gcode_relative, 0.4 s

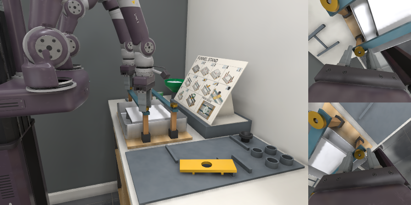R 356 -90 164, 0 1 -100, -58 -82 -1, 42. L 353 281 164, 0 0 -100, -60 -80 0, 43. Base. Camera 192 -804 406, 26 92 -30, 96 -27 -1

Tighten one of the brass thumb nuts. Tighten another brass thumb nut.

T1 G91 G1 X-0.5 Y0.2 Z-0.2 A-0.3 B-0.2 C31.9 S42.5
T2 G91 G1 X-0.3 Y0.1 Z0.2 A-0.3 B0.3 C32.0 S43.1
